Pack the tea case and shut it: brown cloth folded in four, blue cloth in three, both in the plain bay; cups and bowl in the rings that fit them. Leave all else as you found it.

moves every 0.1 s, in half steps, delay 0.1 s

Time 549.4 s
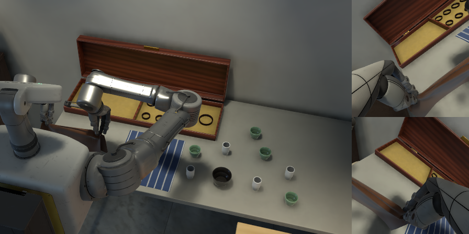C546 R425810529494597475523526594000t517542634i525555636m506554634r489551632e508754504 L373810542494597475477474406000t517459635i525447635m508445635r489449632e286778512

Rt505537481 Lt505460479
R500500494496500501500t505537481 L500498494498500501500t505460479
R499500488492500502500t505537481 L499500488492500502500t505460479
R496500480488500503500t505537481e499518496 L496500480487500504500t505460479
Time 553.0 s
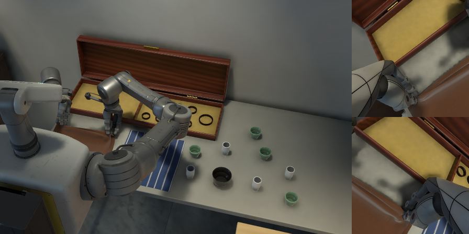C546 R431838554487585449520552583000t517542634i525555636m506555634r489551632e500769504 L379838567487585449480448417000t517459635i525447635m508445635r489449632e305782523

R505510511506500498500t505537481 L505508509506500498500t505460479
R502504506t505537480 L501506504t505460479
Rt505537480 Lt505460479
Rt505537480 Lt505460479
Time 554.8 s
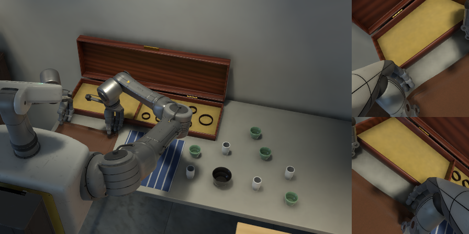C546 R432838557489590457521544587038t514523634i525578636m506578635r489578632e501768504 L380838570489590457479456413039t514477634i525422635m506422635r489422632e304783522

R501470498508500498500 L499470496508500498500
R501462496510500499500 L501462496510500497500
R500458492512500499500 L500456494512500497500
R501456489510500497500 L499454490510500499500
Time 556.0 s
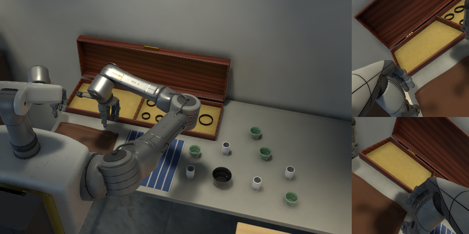C546 R430818551494597475523526594038t514523634i525578636m506578635r489578632e508757504 L379818564494597475477474406039t514477634i525422635m506422635r489422632e294777519

R499498496
hold
hold
hold
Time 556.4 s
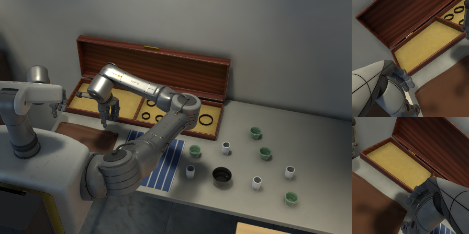C546 R430818550494597475523526594038t514523634i525578636m506578635r489578632e508757504 L379818563494597475477474406039t514477634i525422635m506422635r489422632e293777519

R496498480
R491500461
R486504446500502500500
R484508438
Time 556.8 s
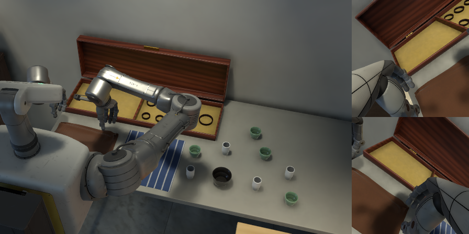C546 R429818545494597475523526594038t514523634i525578636m506578635r489578632e508757503 L379818563494597475477474406039t514477634i525422635m506422635r489422632e293777519

R481514437500502500500
R481518437500502500500
R485524442500502500500e492532494
R487526450500504500500
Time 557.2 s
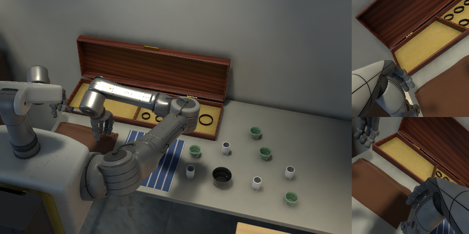C546 R425821532493597476525525593038t514523634i525578636m506578635r489578632e508760503 L379818563494597475477474406039t514477634i525422635m506422635r489422632e293777519

R489530455
R491532463498502501500
R494536473498502501500
R497536482500502500500
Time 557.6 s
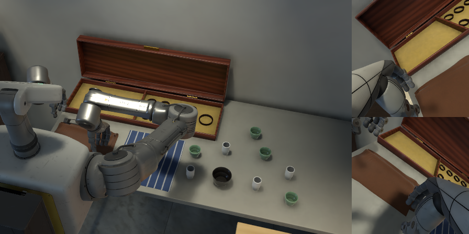C546 R422829523492597475527526593038t514523634i525578636m506578635r489578632e506768501 L379818563494597475477474406039t514477634i525422635m506422635r489422632e293777519

R499538488
R500538492
R500530494
R501522496
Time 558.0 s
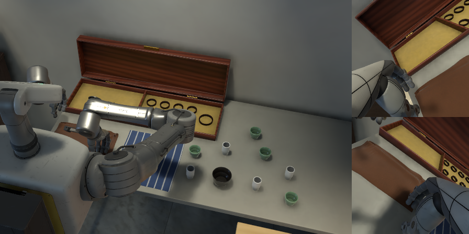C546 R422837522492597475527526593038t514523634i525578636m506578635r489578632e505771500 L379818563494597475477474406039t514477634i525422635m506422635r489422632e293777519

R501512498
hold
R501498498
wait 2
R501502498
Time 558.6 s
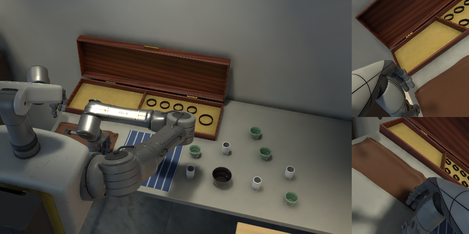C546 R422839522492597475527526593038t514523634i525578636m506578635r489578632e505773500 L379818563494597475477474406039t514477634i525422635m506422635r489422632e293777519

R501506498
R501508496
R501506496
R501504498
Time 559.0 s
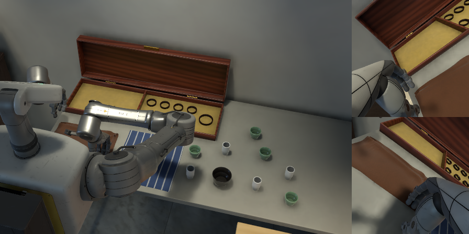C546 R422840522492597475527526593038t514523634i525578635m506578635r489578632e505774499 L379818563494597475477474406039t514477634i525422635m506422635r489422632e293777519

hold
R503502497 L501498498
R506502498i500501500
R508502500499496498500
R511502501
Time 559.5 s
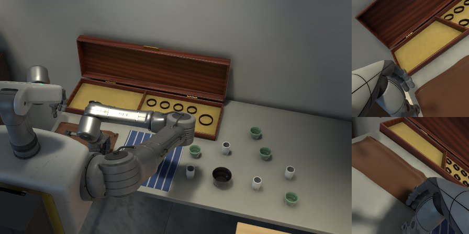C546 R422841522492597476527526593037t514523634i525576635m506578635r489578632e505774499 L379818563494597475477474406039t514477634i525422635m506422635r489422632e293777519

R513502500500496500500
R513500500498494501500i500503501
R513500502498494501500
R513502502500496500500i499504501
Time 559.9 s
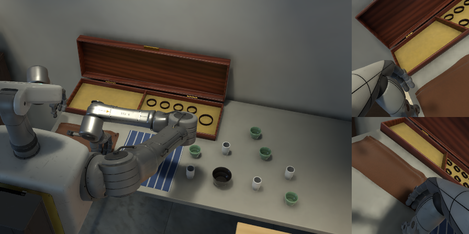C546 R424841522494597475524526594037t514523634i525576635m506577635r489578632e507773499 L379818563494597475477474406039t514477634i525422635m506422635r489422632e293777519

R513502502500496500500
R513502500500494500500
R513502500i500505501
R511502501500496500500
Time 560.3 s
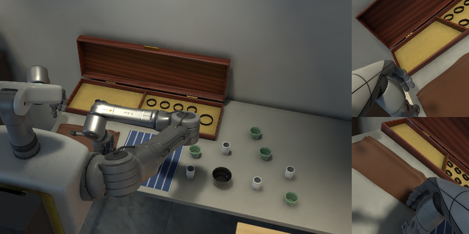C546 R426841523495597475520525595037t514523634i524576635m506578635r489578632e510771498 L379818563494597475477474406039t514477634i525422635m506422635r489422632e293777519

R509502502i501505501
R506502500498498501500i501505501
R506502498
R503502497i501506500
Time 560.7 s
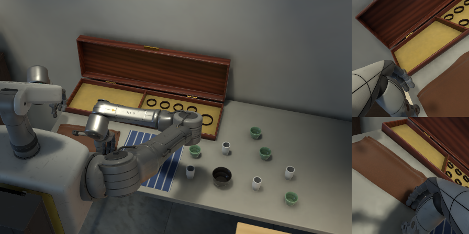C546 R428841524495597475518526595037t514523634i525576635m506578635r489578632e511770497 L379818563494597475477474406039t514477634i525422635m506422635r489422632e294777519

hold
hold
R501494498i500505501 L503498497502506499500t500498500i500502500m500501500r500503500
R501486498e502500499 L507500494504514499500t500499500i500501500m500499500
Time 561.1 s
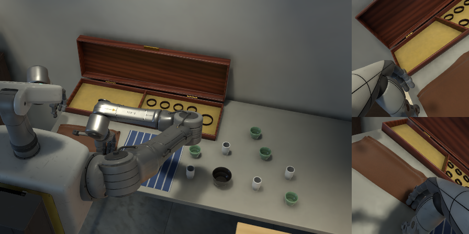C546 R428840524495597475518526595039t514523634i525580635m506578635r489578632e511770497 L379818563494597475476474406038t514476634i525422635m506422635r489422632e293777519

R504476499502500499500i500502501 L508502493504520499500t501492499i500505499m500502500e494492500
R504470499i500497500 L510504493506526498500t500499500i500501500m500501500
R504468501502500499500i500496499 L514504492506530498500t500499500i500501500m500500501
R508470500502500499500 L516504489505530496500t500492498i499505499m500502499
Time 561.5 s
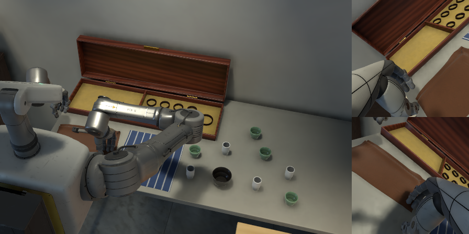C546 R428836524495597476518525595039t514523634i525581636m506578635r489578632e512769497 L380819562491597479461477411032t515472634i525425635m506423635r489425632e292776518

R515470500504500499500i500498500 L518504489505530496500t500500501i500501500m500501500
R520472498504500499500 L518506489505532496500t500499500
R530472497504502499500 L521504488505532494500t499505501m500501501
R539474497506502498500 L521504488503532495500
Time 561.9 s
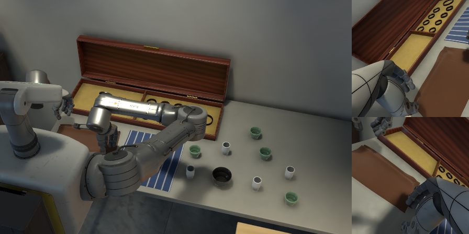C546 R432830525496597478518522596038t514523634i525578636m506578635r489578632e514764497 L384820561489598485441482421030t515471634i525426635m506424635r489425632e291776518

R546476499 L523504485503532495500i500499500
R551476497504500499500 L523504487505530494500m500501500
R555476496506500498500 L525506486505530494500
R555478496 L525506484503532495500
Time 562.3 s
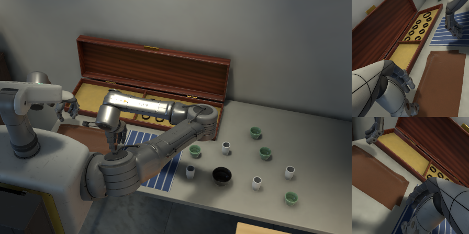C546 R442825525496598482519519596038t514523634i525578636m506578635r489578632e522759493 L389822558490599490424486437032t515473634i525425635m506425636r489425632e291776518

R554480499504500499500 L525506484503532495500
R554480499504502499500 L523508485503532495500
R549480498504502501500 L523508487505532494500
R543482498504502501500 L523508487505532494500
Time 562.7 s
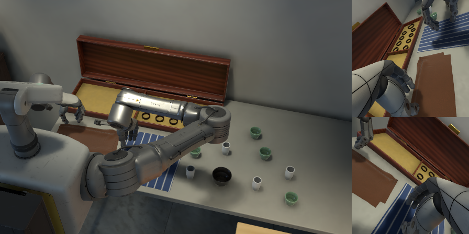C546 R454820525497599485520515597038t514523634i525578636m506578635r489578632e534752483 L394824556492600496409491459032t515473634i525425635m506425636r489425632e292776519

R539482499504502499500 L521510486503530495500
R537482499504502499500 L521512488501530496500
R535484500504502499500 L520514490500532494500
R535486500504502499500 L519516488500532494500
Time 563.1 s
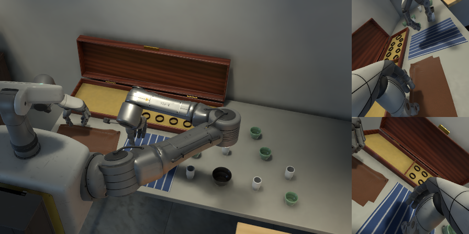C546 R462817525497599488521512597038t514523634i525578636m506578635r489578632e538748478 L399826554494600499403494479032t515473634i525425635m506425636r489425632e294775520

R534486501 L519518488500532494500
R532486501504502499500 L521518488500530494500
R527488500 L518516491501528496500
R523490500502502499500 L514514490501524496500
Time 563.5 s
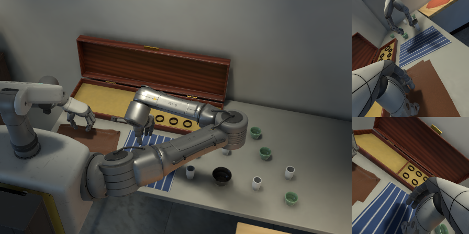C546 R469814526497600491523510597038t514523634i525578636m506578635r489578632e544744471 L404831551498600500400498504032t515473634i525425635m506425636r489425632e298775523

R518492499 L510510493501518498500
R510494499 L507508494499512498500
R504496499502500499500 L503504497
hold
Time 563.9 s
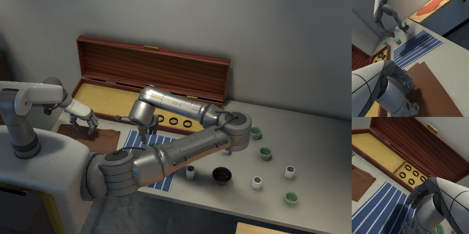C546 R472813526497600491523509597038t514523634i525578636m506578635r489578632e545743469 L405833551500600500401500514032t515473634i525425635m506425636r489425632e300776524

hold
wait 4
L497500497
hold
hold
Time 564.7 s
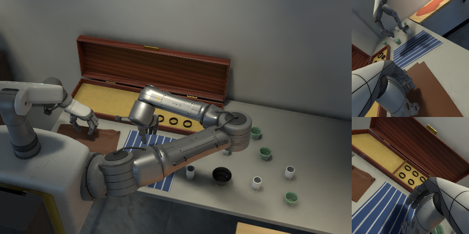C546 R472813526498600492523509597038t514523634i525578636m506578635r489578632e545743469 L405833550500600500401500514032t515473634i525425635m506425636r489425632e300776524

hold
L502504499
L502510499
L501516498
L499518498
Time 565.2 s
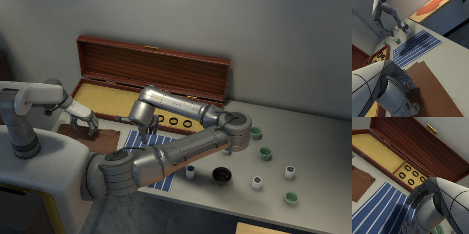C546 R472813526498600492523509597038t514523634i525578636m506578635r489578632e545743469 L406835551500600500401500514032t515473634i525425635m506425636r489425632e300776524

L500522500
L500524500
L499522498
L499518498
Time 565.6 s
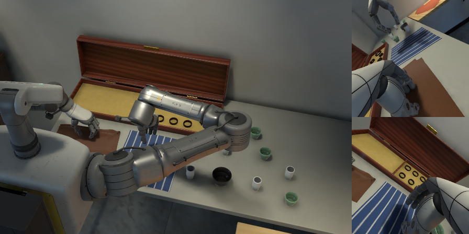C546 R472813526498600492523509597038t514523634i525578636m506578635r489578632e545743469 L406840551500600500401500514032t515473634i525425635m506425636r489425632e301779523

L499512498
L499508498
hold
hold
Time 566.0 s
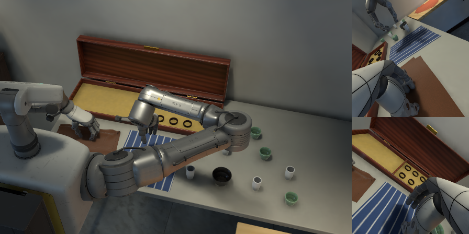C546 R472813526498600492523509597038t514523634i525578636m506578635r489578632e545743469 L406842551500600500401500514032t515474634i525426635m506426635r489425632e301780522

hold
Lt500497500i500502500m500503500r500504500
Lt501495500i500504500m500505500r500506500
L499504498
Lt501496500i500504500m500505500r500506500
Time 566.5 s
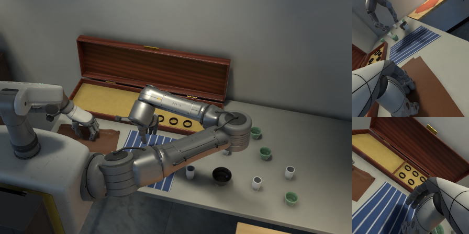C546 R472813526498600492523509597038t514523634i525578636m506578635r489578632e545743469 L406842551500600500401500514027t515471634i525428635m506429635r489429632e301780522

Lt501496500i500504500m500505500r500506500
Li500504500m500505500r500506500
Lt501496500i500504500m500505500r500506500
Lt501495500i500504500m500505500r500506500
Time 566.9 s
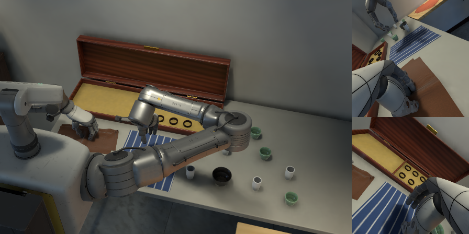C546 R472813526498600492523509597038t514523634i525578636m506578635r489578632e545743469 L406842551500600500401500514018t515468634i525433635m506435635r489437632e302780523

Li500504500m500505500r500506499
Lt501495500i500504500m500505500r500506499
Lt501495500i500504500m500505500r500506500
Lt501495500i500504500m500505500
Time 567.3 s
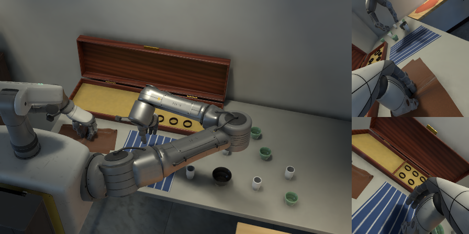C546 R472813526498600492523509597038t514523634i525578636m506578635r489578632e545743469 L406842551500600500401500514009t516464635i525438635m506440636r489444631e302780523

Lt501494500i500504500m500506500r500505500
Lt500498499i500504500m500506499
Li500505500m500502499
Li500506500
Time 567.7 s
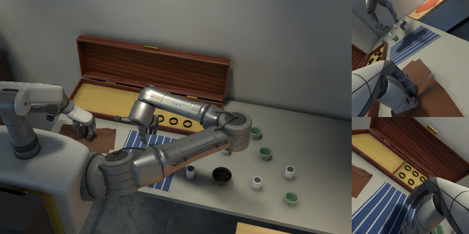C546 R472813526498600492523509597038t514523634i525578636m506578635r489578632e545743469 L406842551500600500401500514006t516464635i525441636m507444636r489449631e302780523

Li500506499
Lt501491498i499505498m500503499
Lt503476492i497512494m499508497
Lt505463484i495519490m499511494
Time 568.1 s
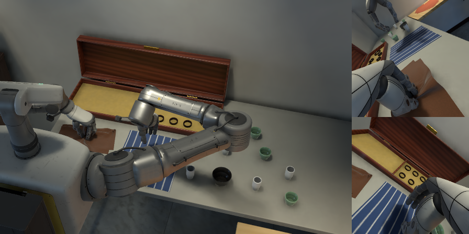C546 R472813526498600492523509597038t514523634i525578636m506578635r489578632e545743469 L406842551500600500401500514003t516463634i525442636m506446635r489449631e302781523

Lt505461481i495522489m499510494
Lt504466483m500509495
Lt504467483
Lt504467483
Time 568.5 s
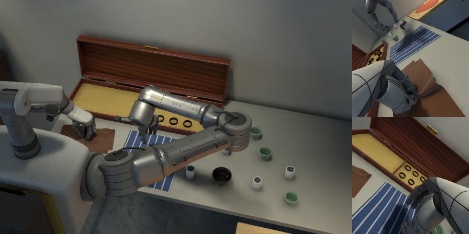C546 R472813526498600492523509597038t514523634i525578636m506578635r489578632e545743469 L406842551500600500401500514000t517458633i525444635m507447634r489449631e302781523

Lt504467483i495522489m498510495
Lt504466483
Lt504466483
Lt504467483
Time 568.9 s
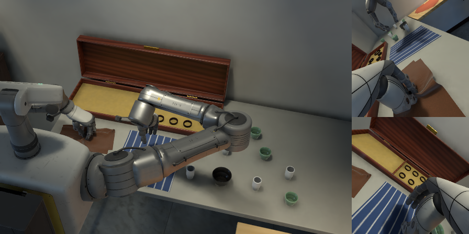C546 R472813526498600492523509597038t514523634i525578636m506578635r489578632e545743469 L406842551500600500401500514000t517457633i526444636m504448634r489449631e302781523

Lt504467483
Lt504467483
Lt504467483
Lt504467483
Lt504467483
Lt504467483
Lt504467483
Lt504467483
Lt504467483
Lt504467483
Lt504467483
L498500499t504467483
L498494499t504467483
L499488498t504467483i494522489
L499478496t504468483m502509495
L499472496t504468483
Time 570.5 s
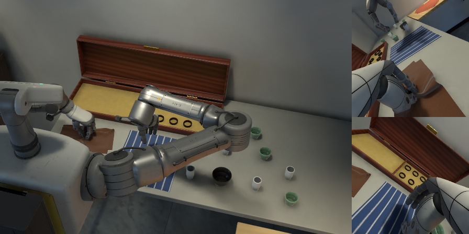C546 R472813526498600492523509597038t514523634i525578636m506578635r489578632e545743469 L406841551500600500401500514000t518456633i526443636m504448634r489449631e301780523

L499470498t504468483i494523489
L499470498t504467483m497511495
L499470498t504467483
L499472498t504467483i494524489
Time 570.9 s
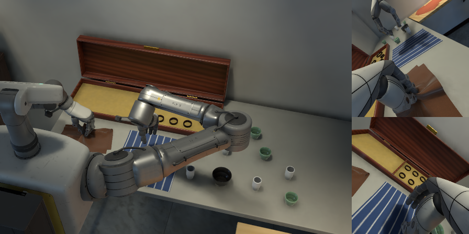C546 R472813526498600492523509597038t514523634i525578636m506578635r489578632e545743469 L406835551500600500401500514000t518456633i525443636m509448634r489449631e300777524

L499476498t504466483
L499480498t504466483i494524489
L499484498t504465482m497511494
L500490500t504465482
